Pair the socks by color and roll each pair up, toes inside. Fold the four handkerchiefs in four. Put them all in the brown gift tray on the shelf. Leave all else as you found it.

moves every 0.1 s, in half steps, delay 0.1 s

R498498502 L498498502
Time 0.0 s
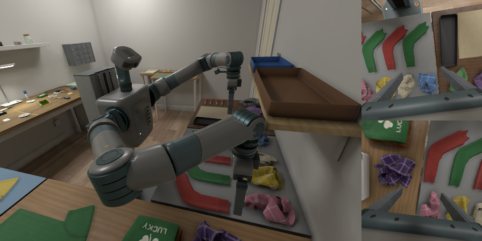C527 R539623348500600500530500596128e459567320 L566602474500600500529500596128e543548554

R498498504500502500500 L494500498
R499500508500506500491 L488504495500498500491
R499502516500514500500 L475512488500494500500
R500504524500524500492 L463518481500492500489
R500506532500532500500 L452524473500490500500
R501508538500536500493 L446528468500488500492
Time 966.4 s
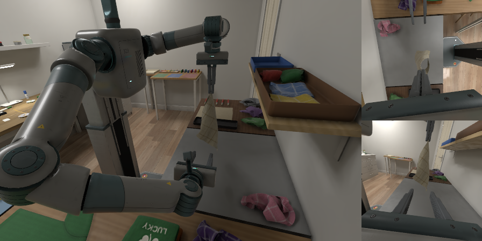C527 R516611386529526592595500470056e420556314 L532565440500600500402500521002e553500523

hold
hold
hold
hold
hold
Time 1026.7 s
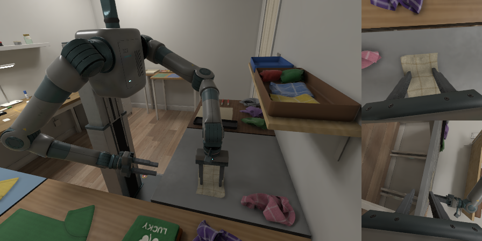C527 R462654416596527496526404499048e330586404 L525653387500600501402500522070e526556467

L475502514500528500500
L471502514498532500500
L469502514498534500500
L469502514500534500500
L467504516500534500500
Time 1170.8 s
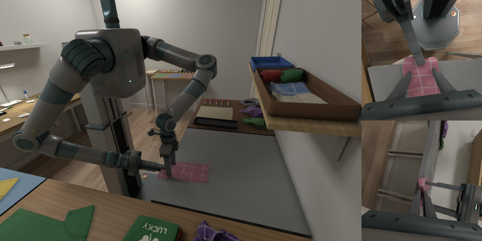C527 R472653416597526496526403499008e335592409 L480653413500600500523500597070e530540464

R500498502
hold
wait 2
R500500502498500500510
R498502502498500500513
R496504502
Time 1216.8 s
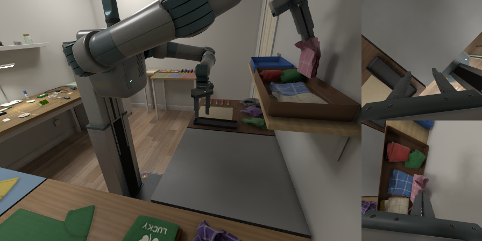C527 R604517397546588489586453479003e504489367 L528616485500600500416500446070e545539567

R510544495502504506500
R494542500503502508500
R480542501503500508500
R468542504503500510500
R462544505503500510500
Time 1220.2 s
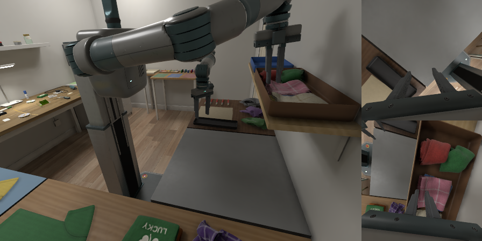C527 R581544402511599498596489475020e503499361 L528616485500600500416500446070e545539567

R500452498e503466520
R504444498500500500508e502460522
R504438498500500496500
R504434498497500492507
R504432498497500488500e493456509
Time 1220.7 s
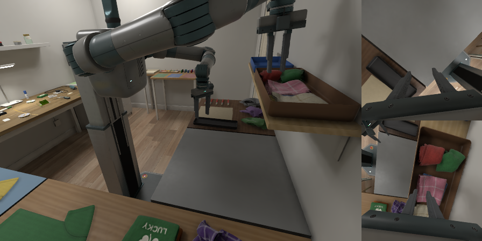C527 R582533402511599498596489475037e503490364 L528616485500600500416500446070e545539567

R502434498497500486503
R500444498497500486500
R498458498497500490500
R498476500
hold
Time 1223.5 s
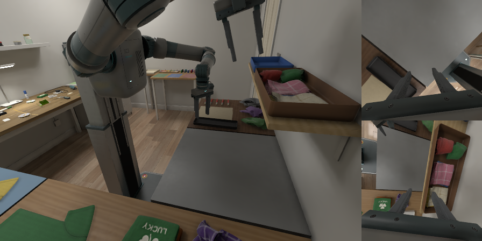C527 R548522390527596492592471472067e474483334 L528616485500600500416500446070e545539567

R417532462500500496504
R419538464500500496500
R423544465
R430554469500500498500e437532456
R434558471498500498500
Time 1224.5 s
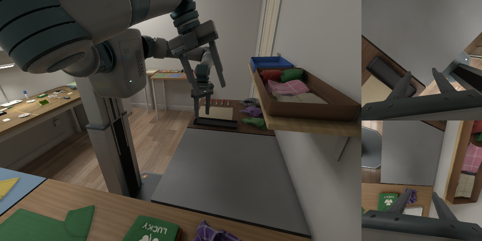C527 R519542376533594490590465473071e448497315 L528616485500600500416500446070e545539567

hold
R498500502
hold
hold
hold
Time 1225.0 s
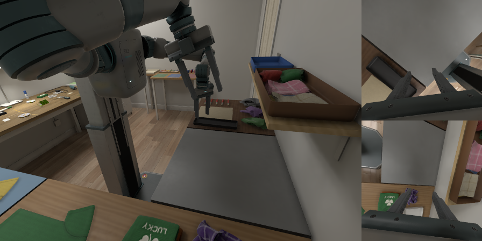C527 R518544376533594490590466473071e447497315 L528616485500600500416500446070e545539567

hold
R498498504
hold
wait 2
R498498502
hold
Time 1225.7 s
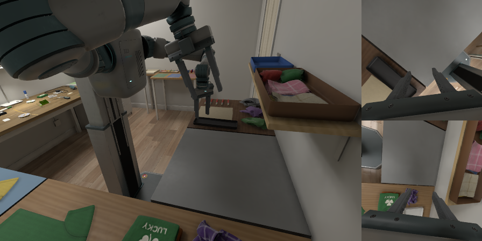C527 R518544376533594490590466473071e448497315 L528616485500600500416500446070e545539567

hold
hold
hold
hold
hold
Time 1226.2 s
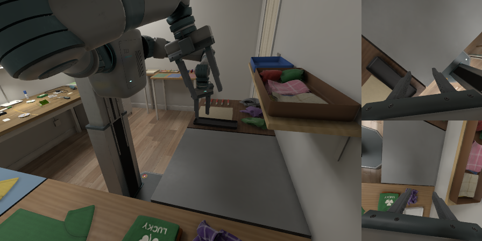C527 R518544376533594490590466473071e448497315 L528616485500600500416500446070e545539567

done
